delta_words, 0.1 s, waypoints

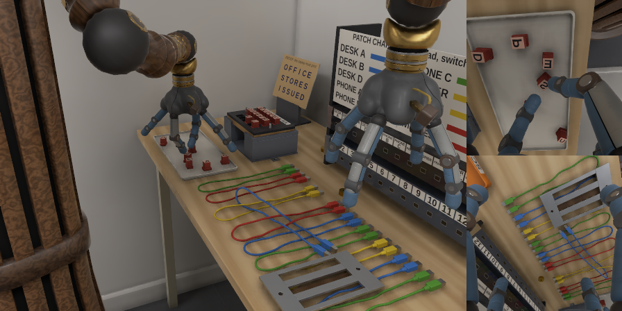R 259 333 647, 0 100 0, -69 0 73, 195, tips 0 -110 179, 109 0 179, 0 109 179, -109 0 179. L -134 493 1143, 1 100 1, -42 1 -91, 22, tips 0 21 179, 146 0 157, 0 -21 179, -146 0 158. Camera 550, 0 42 91, 100 0 0

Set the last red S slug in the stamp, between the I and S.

R right 0 tipaway 0t500500500m500500500 L down 12 tipaway 0 close 1t500500500i500500500m500500500r500500500
